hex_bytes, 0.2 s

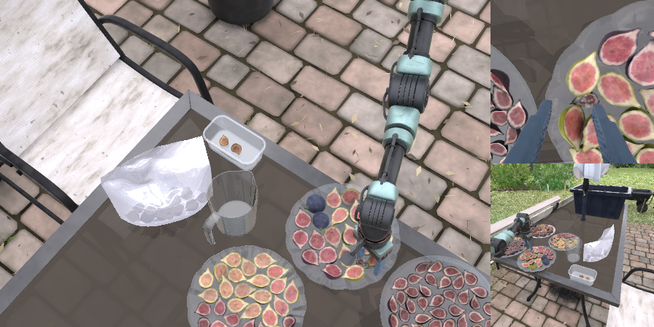R 221 1384 477, 6 100 -7, -61 9 79, 45. Camera 1442, -4 88 47, 100 5 0

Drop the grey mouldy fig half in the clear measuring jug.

7FF808895800800800707
